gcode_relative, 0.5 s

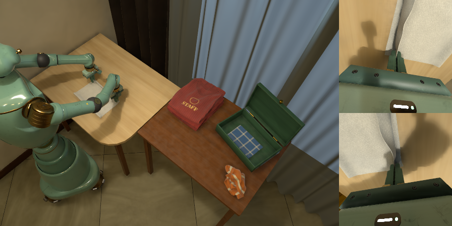R 525 -131 29, -7 1 -100, 100 0 -7, 2. L 530 128 29, -8 0 -100, -100 0 8, 2. Base. Camera -85 -1130 1615, 41 34 -84, 66 -75 2

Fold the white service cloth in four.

T1 G91 G1 X3.3 Y0.0 Z-6.0 A0.0 B0.0 C0.0 S0.0
T2 G91 G1 X2.6 Y0.9 Z-6.9 A0.0 B0.0 C0.0 S0.0
